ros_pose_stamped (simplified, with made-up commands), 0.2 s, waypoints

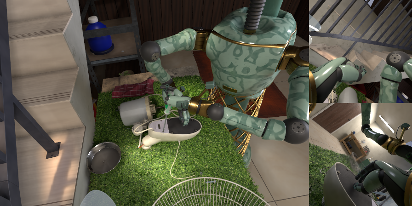R 285 -111 102, 36 35 -86, 37 79 48, 8, tips 12 30 104, 18 50 105, 4 50 105. L 319 -177 294, -45 -89 0, -89 45 -8, 0, tips 30 -57 88, 16 -32 55, 5 -32 52. Camera 730 144 740, -52 -48 -71, -60 79 -10
right_pose: {position: {x: 0.2853, y: -0.1111, z: 0.1018}, orientation: {x: 0.231, y: 0.937, z: 0.223, w: 0.139}}
right_gripper: {position: 0.0075}
right_thumb: {thumb_x: 0.0121, thumb_y: 0.0296, thumb_z: 0.1037}
right_index: {index_x: 0.0177, index_y: 0.0495, index_z: 0.1051}
right_middle: {middle_x: 0.0036, middle_y: 0.0499, middle_z: 0.1052}
left_pose: {position: {x: 0.3194, y: -0.1769, z: 0.2939}, orientation: {x: 0.347, y: -0.616, z: 0.396, w: 0.586}}
left_gripper: {position: 0.0000}
left_thumb: {thumb_x: 0.0297, thumb_y: -0.0565, thumb_z: 0.0881}
left_index: {index_x: 0.0162, index_y: -0.0321, index_z: 0.0545}
left_middle: {middle_x: 0.0046, middle_y: -0.0322, middle_z: 0.0519}

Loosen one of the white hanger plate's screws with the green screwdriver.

right_pose: {position: {x: 0.2874, y: -0.1129, z: 0.0953}, orientation: {x: 0.231, y: 0.937, z: 0.221, w: 0.138}}
right_gripper: {position: 0.0288}
right_thumb: {thumb_x: 0.0107, thumb_y: 0.0081, thumb_z: 0.1063}
right_index: {index_x: 0.0177, index_y: 0.0487, index_z: 0.1050}
right_middle: {middle_x: 0.0036, middle_y: 0.0501, middle_z: 0.1053}
left_pose: {position: {x: 0.3352, y: -0.1855, z: 0.2928}, orientation: {x: 0.436, y: -0.524, z: 0.488, w: 0.546}}
left_thumb: {thumb_x: 0.0281, thumb_y: -0.0612, thumb_z: 0.0849}
left_index: {index_x: 0.0163, index_y: -0.0344, index_z: 0.0488}
left_middle: {middle_x: 0.0046, middle_y: -0.0340, middle_z: 0.0471}
